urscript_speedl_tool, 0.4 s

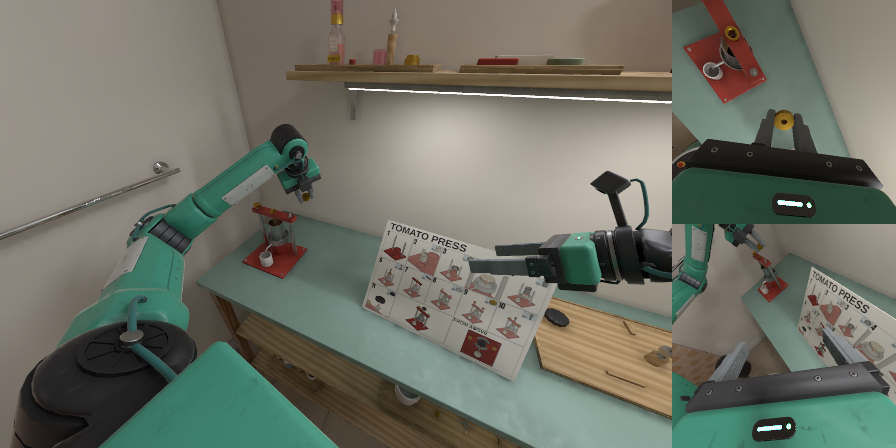R 269 272 279, -60 58 56, 78 25 57, 110. L -98 349 634, 7 91 40, 87 -25 42, 26. Base. Camera 657, 0 58 81, 100 0 0

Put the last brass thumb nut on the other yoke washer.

speedl(in_tool([0.000, -0.001, 0.001, 0.00, 0.00, 0.00]), a=5) # right
rq_move(0) # right
speedl(in_tool([0.060, -0.060, 0.027, 0.18, -0.18, -0.02]), a=5) # left
rq_move(216) # left
set_base([0.000, -0.001, 0.000])
